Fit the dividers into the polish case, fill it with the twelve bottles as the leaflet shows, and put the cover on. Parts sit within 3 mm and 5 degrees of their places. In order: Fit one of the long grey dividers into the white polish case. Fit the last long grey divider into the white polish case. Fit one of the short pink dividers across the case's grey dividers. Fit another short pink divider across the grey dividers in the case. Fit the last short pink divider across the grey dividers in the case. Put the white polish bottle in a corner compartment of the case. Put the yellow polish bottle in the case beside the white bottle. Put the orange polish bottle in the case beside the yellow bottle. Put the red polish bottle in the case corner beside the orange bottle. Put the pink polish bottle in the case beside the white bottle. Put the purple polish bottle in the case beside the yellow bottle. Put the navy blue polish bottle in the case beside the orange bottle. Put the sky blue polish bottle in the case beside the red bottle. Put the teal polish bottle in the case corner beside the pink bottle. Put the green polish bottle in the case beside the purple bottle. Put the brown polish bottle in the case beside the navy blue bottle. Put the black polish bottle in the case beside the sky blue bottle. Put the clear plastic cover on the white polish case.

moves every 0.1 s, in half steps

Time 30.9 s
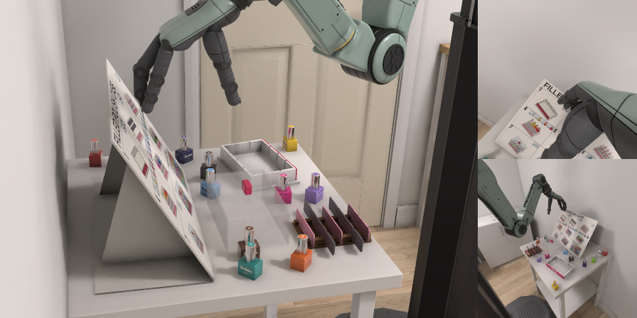C525 R484586493500600500403500477115t519487648i527625649m505626650r484626645e566581546

hold
E500490
E500465
E500436
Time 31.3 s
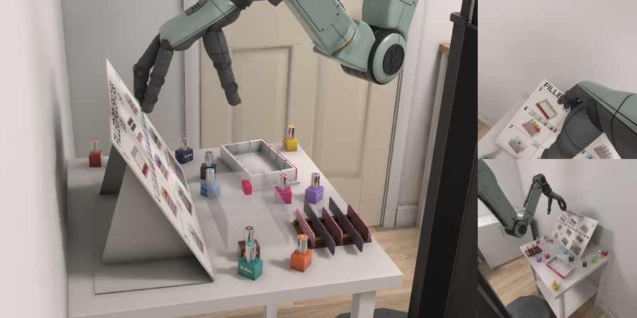C525 R484586493500600500403500477115t519487648i527625649m505626650r484626645e566581546

E500416
E500417
E500439
hold
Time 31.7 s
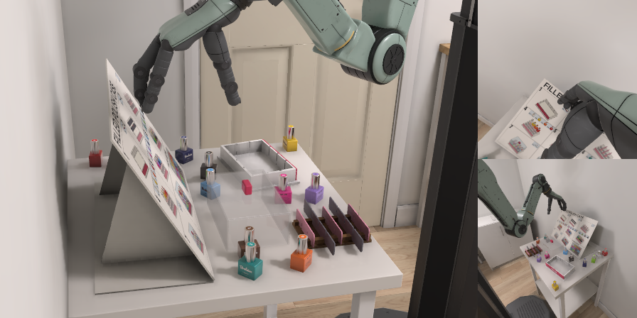C525 R484586493500600500403500477115t519487648i527625649m505626650r484626645e566581546

hold
hold
hold
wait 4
Ri501500500m501500500r500485501
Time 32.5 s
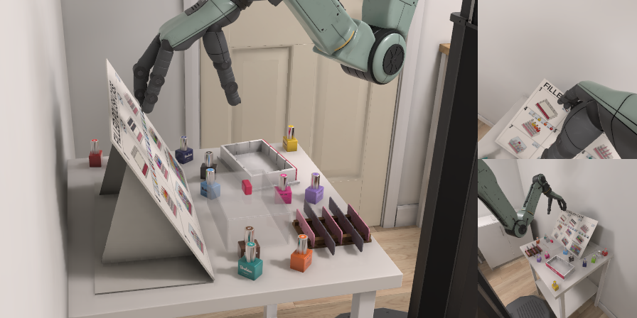C525 R484586493500600500403500477115t519487648i527625649m505626650r484626645e566581546

Ri502500500m502500500r500454492
Ri503500500m502500500r502429461
Rm502500500r503443442
Rr503474451
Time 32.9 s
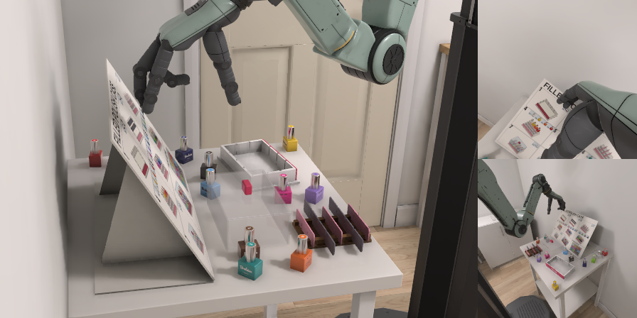C525 R484586493500600500403500477115t519487647i530625649m507626650r486552608e566581546

hold
Rr500499492
Rt500501500i500498501m500499500r500501494
R509502513t500504501i500493501m500496500r500501496
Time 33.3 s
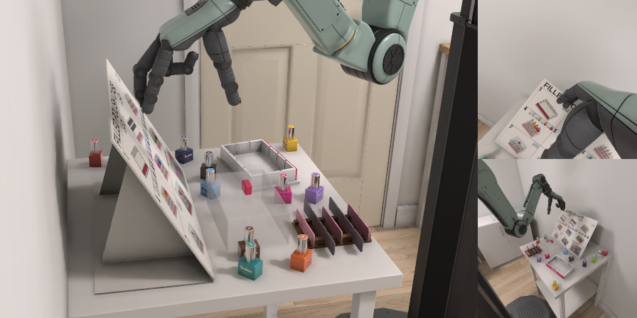C525 R484586493500600500403500477115t520487648i530625649m508626650r487548582e566581546

R522506528500500502500t500507501i500490501m500493500
R535512543499500506500t500509501i500490500m500490500
R545514554499500506500t500510500i500491499m500489500
R546512556499500506500t500510500i500490500m500489500
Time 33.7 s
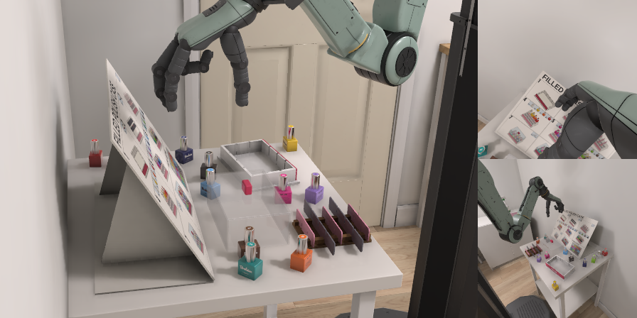C525 R491588501497600499403497477096t520498649i530611650m508614650r487548580e575585555

R541512553499500504500t500510500i500490500m500490500
R534512545499500504500t500510500i500490500m500490500
R530512538t500511500i500490500m500490500
R521508526t500511500i500489500m500489500
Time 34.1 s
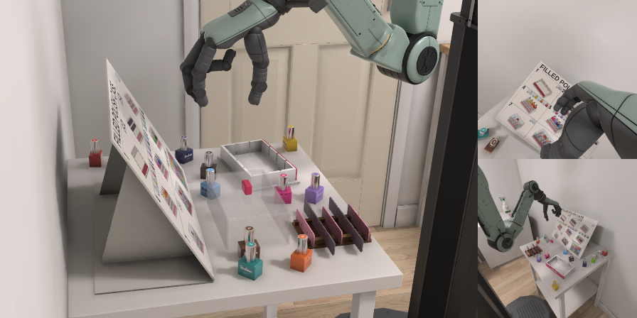C525 R499591512493600498403493477069t520511649i530598650m508601650r487548580e588587564

Rt500510500i500489500m500489500
Rt500510500i500489500m500489500
Rt500509500i500489500m500489500
Rt500509500i500489500m500489500
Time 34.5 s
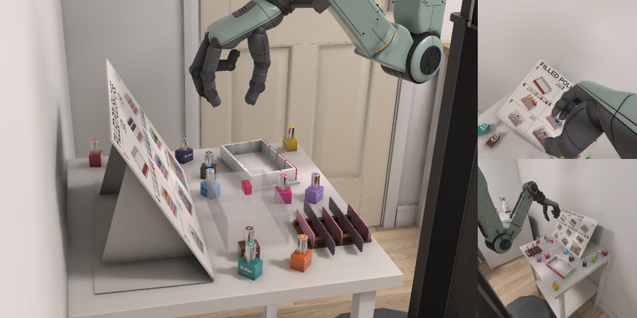C525 R500591513494600498403493477042t520524649i530583650m508587650r487548580e589587565

Rt500510500i500490500m500489500
Rt500511500m500490500
Rt500511500i500494500m500495500
Rt500510500i500495500m500495500
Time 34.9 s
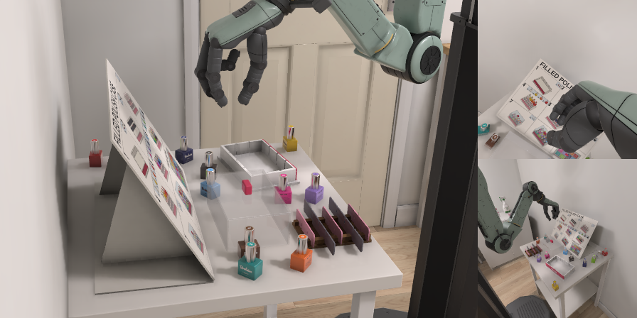C525 R500591513494600498403494477018t520536649i530573650m508574650r487548580e589587565

Rt500504500m500495500 B499500500
Rm500499500 B493500500
R502500500500500502500t500505499i500497499m500497499r500500499 B481500500
Rt500502500i501500500m500499500 B469500500
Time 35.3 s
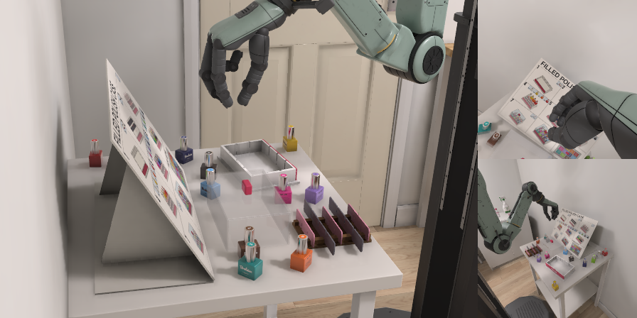C525 R502591513494600498403494477010t520541649i530569650m508571650r487548580e593587566

B459500499
Ri500501500 B452500499
Rr500500501 B447500499
B446500500
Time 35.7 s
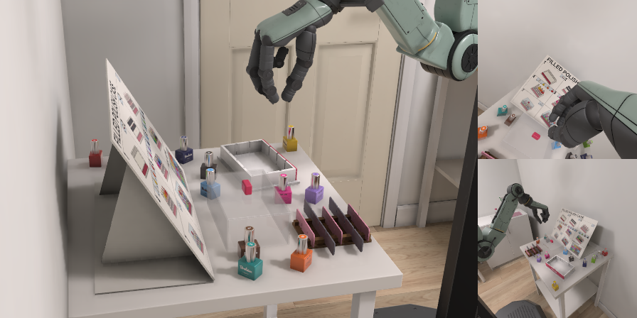C525 R524591519493600498403493477008t520543649i531569650m508570650r487548579e613587571

B449500500
B453500499
R498500500 B460500499
B471500500
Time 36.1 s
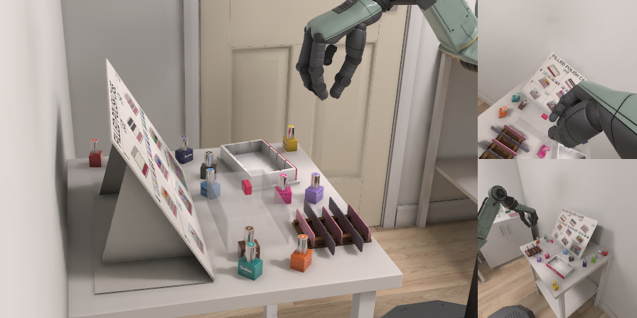C525 R545591524493600498403492478008t520543649i531569650m508570650r487548580e634587576

B483500500
hold
hold
hold
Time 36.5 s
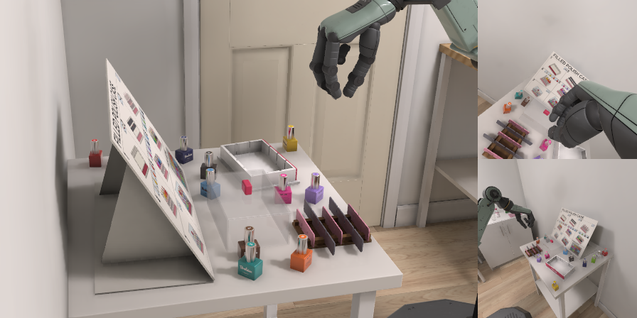C525 R549591525493600498403492478008t520543649i531569650m508570650r487548580e638587577

hold
hold
hold
hold
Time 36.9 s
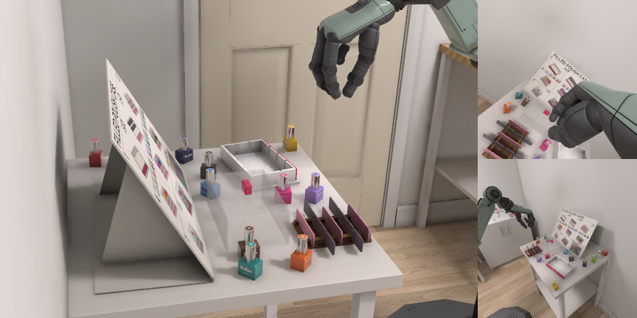C525 R549591525493600498403493477008t520543649i531569650m508570650r487548580e638587577

hold
R498502500
R502508500e500510500
R502520500e500522500
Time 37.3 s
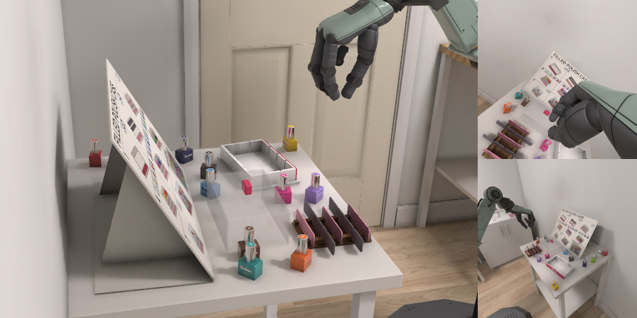C525 R548592524493600498403493477008t520543649i531569650m508570650r487548580e638587577

R500534500e500534500
R498546500e503540503
R500552500e505542503
R500548500e503542503
